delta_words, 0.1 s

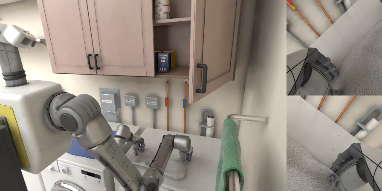R 210 738 907, 1 100 3, 45 -3 89, 3, tips 19 50 128, 24 68 133, 7 71 133, -11 74 131. L -68 735 1011, 2 100 3, -63 3 -78, 32, tips 15 -27 135, 24 -75 136, 6 -75 136, -12 -73 132. Camera 754, -2 32 95, 100 5 0

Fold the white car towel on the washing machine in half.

R down 2 away 1 tipaway 0 close 3t499509496i499493498m500493499r500495500 L down 4 tipaway 0 close 12t501495500i500507500m500506500r500506500
